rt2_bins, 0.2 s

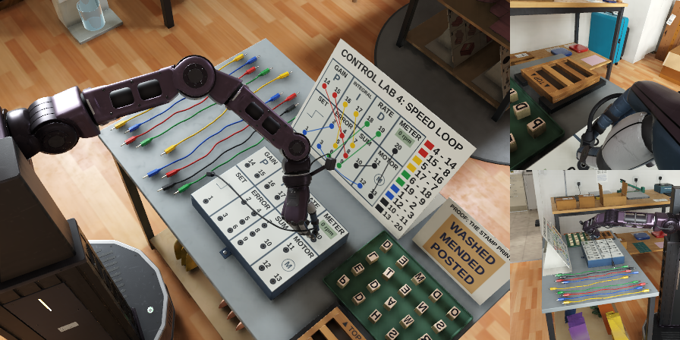R -274 -622 97, -46 -32 -83, -64 76 6, 2, tips 13 29 104, 13 50 106, 6 37 55, -9 36 49, -18 34 44. Base. Camera -690 -292 1170, 49 -21 -85, -39 -92 1

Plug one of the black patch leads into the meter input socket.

0 128 129 124 128 128 128 253 128 128 128 128 128 128 128 128 128 128 128 128 128 128 128 128 128 128
